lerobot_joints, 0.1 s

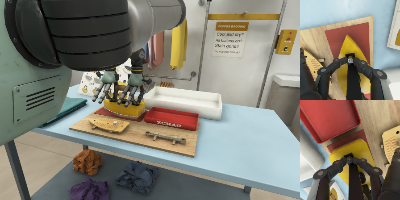R joints 102 12 -117 72 -71 19 -9, 618 -91 95, -1 0 -100, -93 36 1, 10, tips 0 -16 145, 23 100 132, 0 12 146, -23 102 130. L joints 106 6 -123 72 -63 24 -39, 620 55 94, 1 -1 -100, 96 -27 1, 10, tips 0 16 145, 23 -101 130, 0 -12 146, -23 -102 130. Torso joints 707. Base. Camera -168 -405 417, 89 28 -35, 31 -95 3
{"right_j1.pos": 102.3, "right_j2.pos": 11.6, "right_j3.pos": -116.6, "right_j4.pos": 71.6, "right_j5.pos": -70.9, "right_j6.pos": 19.2, "right_j7.pos": -8.8, "right_grip.pos": 8, "right_thumb_x.pos": 0.0, "right_thumb_y.pos": -15.7, "right_thumb_z.pos": 144.8, "right_index_x.pos": 23.0, "right_index_y.pos": 99.8, "right_index_z.pos": 131.8, "right_middle_x.pos": 0.0, "right_middle_y.pos": 11.8, "right_middle_z.pos": 146.3, "right_ring_x.pos": -23.0, "right_ring_y.pos": 102.0, "right_ring_z.pos": 129.8, "left_j1.pos": 105.6, "left_j2.pos": 6.0, "left_j3.pos": -123.5, "left_j4.pos": 71.6, "left_j5.pos": -63.2, "left_j6.pos": 24.0, "left_j7.pos": -38.6, "left_grip.pos": 8, "left_thumb_x.pos": 0.0, "left_thumb_y.pos": 16.0, "left_thumb_z.pos": 144.7, "left_index_x.pos": 23.0, "left_index_y.pos": -101.2, "left_index_z.pos": 130.3, "left_middle_x.pos": 0.0, "left_middle_y.pos": -12.0, "left_middle_z.pos": 146.2, "left_ring_x.pos": -23.0, "left_ring_y.pos": -102.1, "left_ring_z.pos": 129.7, "t1.pos": 707.2, "forward.pos": 0.0, "left.pos": 0.0, "turn_left.pos": 0.0}

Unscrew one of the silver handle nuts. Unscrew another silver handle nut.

{"right_j1.pos": 105.2, "right_j2.pos": 10.3, "right_j3.pos": -122.1, "right_j4.pos": 73.0, "right_j5.pos": -66.2, "right_j6.pos": 22.9, "right_j7.pos": -29.4, "right_grip.pos": 0, "right_thumb_x.pos": 0.0, "right_thumb_y.pos": -5.7, "right_thumb_z.pos": 141.0, "right_index_x.pos": 23.0, "right_index_y.pos": 93.5, "right_index_z.pos": 137.0, "right_middle_x.pos": 0.0, "right_middle_y.pos": -0.5, "right_middle_z.pos": 140.8, "right_ring_x.pos": -23.0, "right_ring_y.pos": 94.3, "right_ring_z.pos": 136.5, "left_j1.pos": 103.0, "left_j2.pos": 6.9, "left_j3.pos": -118.6, "left_j4.pos": 69.9, "left_j5.pos": -68.0, "left_j6.pos": 20.6, "left_j7.pos": -18.3, "left_grip.pos": 0, "left_thumb_x.pos": 0.0, "left_thumb_y.pos": 10.2, "left_thumb_z.pos": 142.6, "left_index_x.pos": 23.0, "left_index_y.pos": -95.2, "left_index_z.pos": 135.3, "left_middle_x.pos": 0.0, "left_middle_y.pos": -3.3, "left_middle_z.pos": 142.8, "left_ring_x.pos": -23.0, "left_ring_y.pos": -94.4, "left_ring_z.pos": 135.9, "t1.pos": 707.2, "forward.pos": 0.0, "left.pos": 0.2, "turn_left.pos": 0.0}
